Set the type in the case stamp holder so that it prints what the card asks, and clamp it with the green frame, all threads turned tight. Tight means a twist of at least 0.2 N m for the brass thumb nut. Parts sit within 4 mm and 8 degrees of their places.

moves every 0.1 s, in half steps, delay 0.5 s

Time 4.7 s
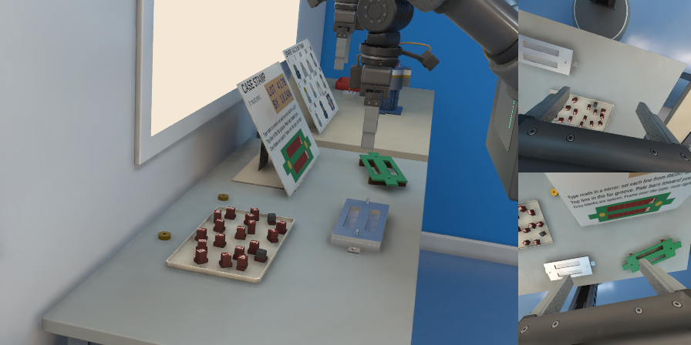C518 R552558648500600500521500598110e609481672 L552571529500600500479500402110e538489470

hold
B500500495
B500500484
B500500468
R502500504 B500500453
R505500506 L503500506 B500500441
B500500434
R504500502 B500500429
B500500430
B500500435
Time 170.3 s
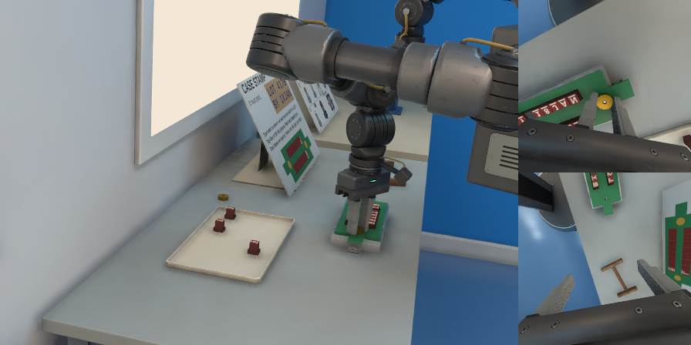C518 R590578646500600500403500526105e642491677 L559630567499600500420499440024e510541540

L498500498500370500500
L500502498500368500500
L500500500500370500500e500496500
L502498500500370500500
L500498500500370500500
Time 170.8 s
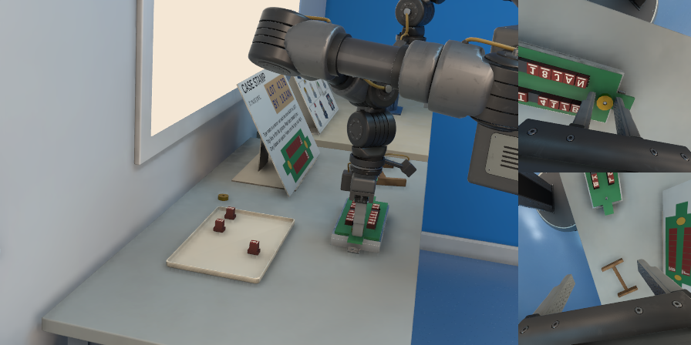C518 R591578646499600500403499526105e642491677 L559630567500600500500500400032e511534542

L500500500500370500500
L500500500500368500500e500500500
L500500500500370500500
L500500500500372500500
L500500500500372500500e502496502
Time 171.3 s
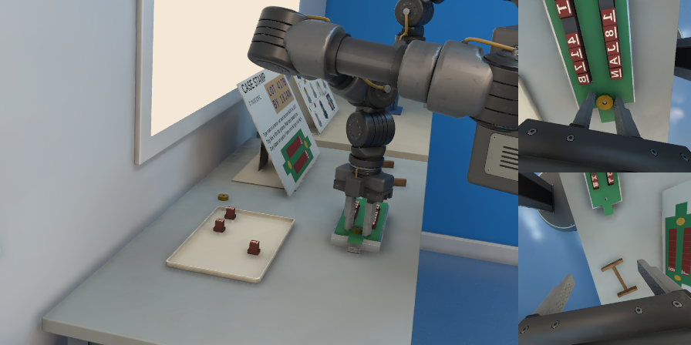C518 R591578646499600500403500526105e642491677 L559630567500600500590500457032e511534542

L500500500500368500500
L500500500500368500500
L500500500498370500500
L500500500498370500500e502498504
L502500500500370500500
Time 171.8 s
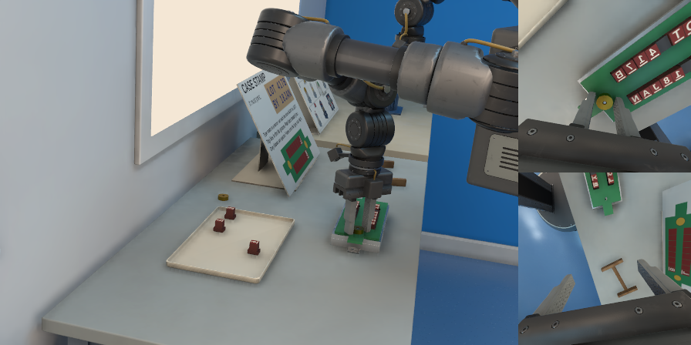C518 R590578646499600500403500526105e642492677 L559630567500600500578500563032e511534542

L502498500500372500500
L500498500500370500500e500496500
L500500500500370500500
L500500500500370500500
L500500498498370500500e500496502
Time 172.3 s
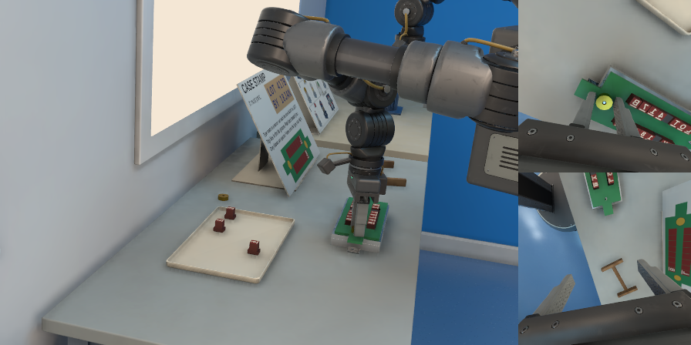C518 R590578646500600500403500526105e642492677 L559630567500600500477500597032e511534542

L500500498498386500488
L500500500500470500500
L500500500500562500500
L500500500500616500500
L500500500500628500500e500500500
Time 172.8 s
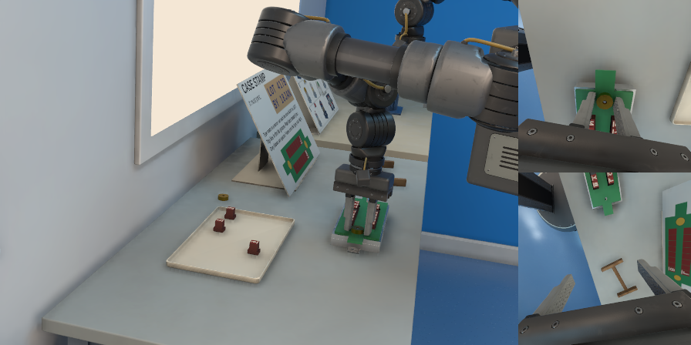C518 R590578646500600500403500526105e642491677 L559630567500600500402500522032e511533542

L500500500500628498500
L500500500500630500500
L500500500500630500500e500496502
L500500500500632500500
L500500500502630500500
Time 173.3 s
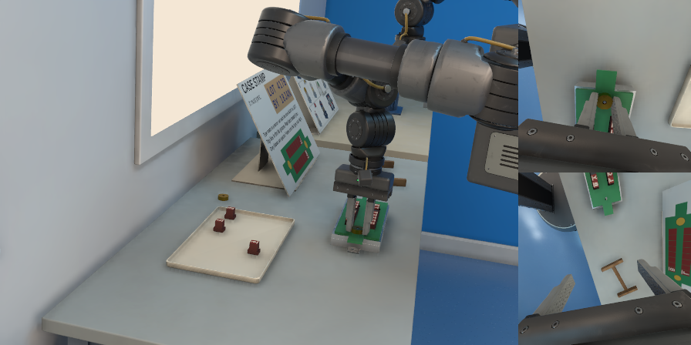C518 R590578646500600500403500526105e641491677 L559630567500600500419500558024e511534543

L500500500502630500500
L500500500500630500500e498500498
L500500500500632500500
L500500500500630500500e500498500
L500500500500628500500
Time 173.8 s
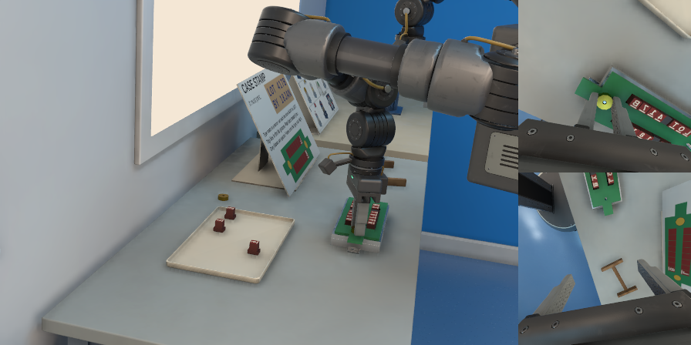C518 R590578646499600500403500526105e641491677 L559630567500600500518500598024e511534543

L500500500500630498500e500498498
L500500500500630498500
L500500500500630500500
L500500500502630500500e500502498
L500500500502632500500
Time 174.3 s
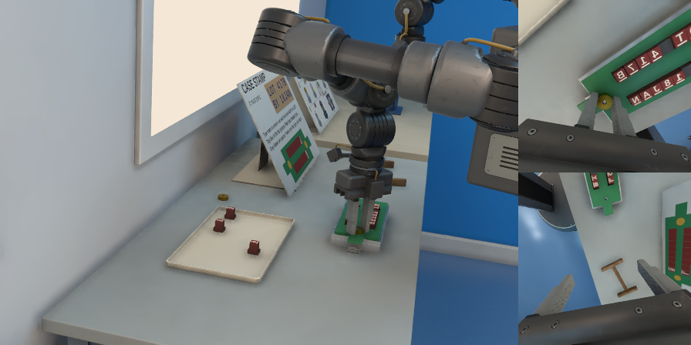C518 R590578646500600500403500526105e642491677 L559630567500600500596500527024e511534542

L500500500500630500500
L500500500500628500500e502500502
L500500500500628500500
L500500500500630500500
L500500500500626500500e498498498
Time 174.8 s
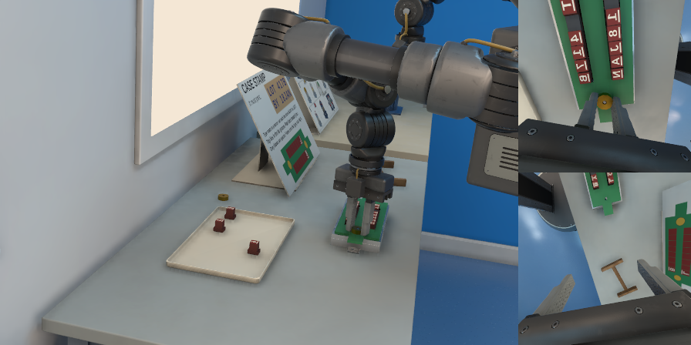C518 R590578646500600500403500526105e642492677 L559630567500600500566500425024e511534542

L500500500500592500500
L500500500500556500500
L500500500500534500500
L500500500500530500500
L500500500500528500500
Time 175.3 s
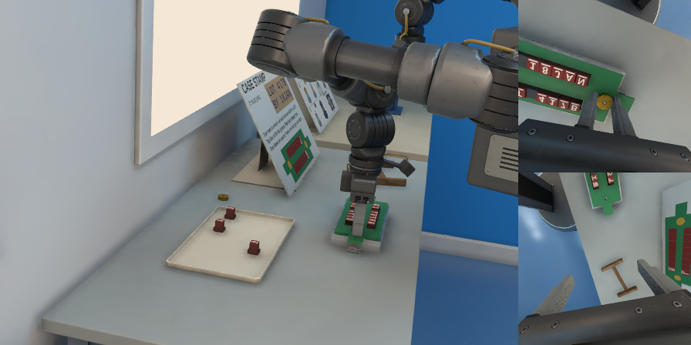C518 R590578646500600500403500526105e642492677 L559630567500600500463500407024e511534542

L500500500500528500500
L500500500500528500500
L504500500500530500500e495530494
L504500500500526500500e490592479
L502498498500516500500e489592475
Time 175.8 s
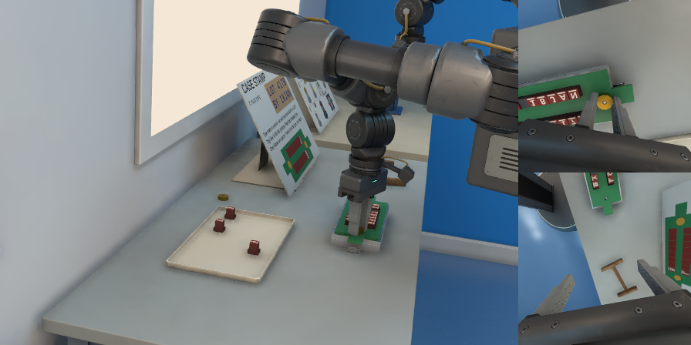C518 R590578646500600500403500526105e642492677 L559630567500600500432500427024e511534542

hold
hold
hold
hold
L500500500500500500500
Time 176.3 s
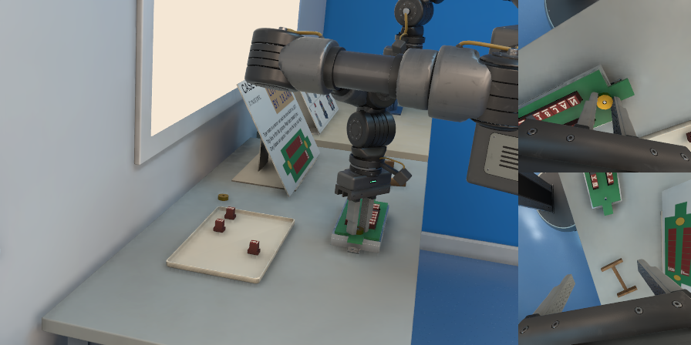C518 R590578646500600500403500526105e642492677 L559630567499600500418499443024e509546539

hold
hold
hold
L502500500500450498510e503452512
L502502500500400498509e511404525
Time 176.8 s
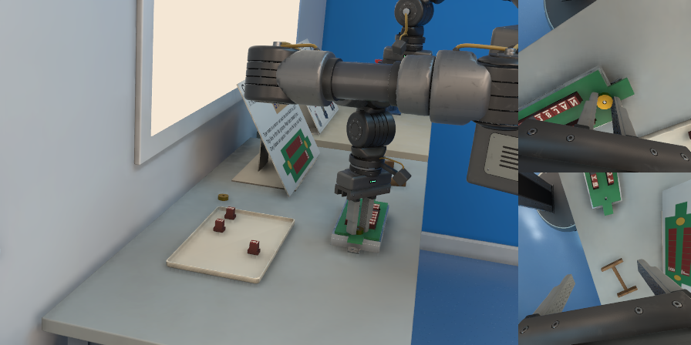C518 R590578646500600500403500526105e642491677 L559630567499600500417500444024e509548539

L500502500500372500500e515414527
L498500500498372500500
L500498500500370500500e502486504
L498500498500370500500
L500500498500370500500
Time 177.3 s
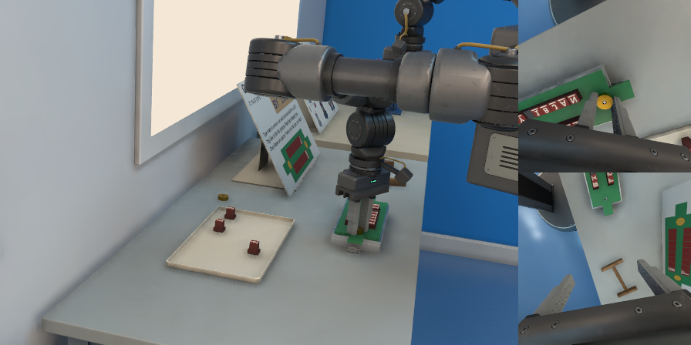C518 R590578646500600500403500526105e641491677 L559631567500600500439500421032e510539541

L500502500500370500500
L500500500500370500500e500498498
L500500500500370500500
L500498498500370500500
L500500500500370500500
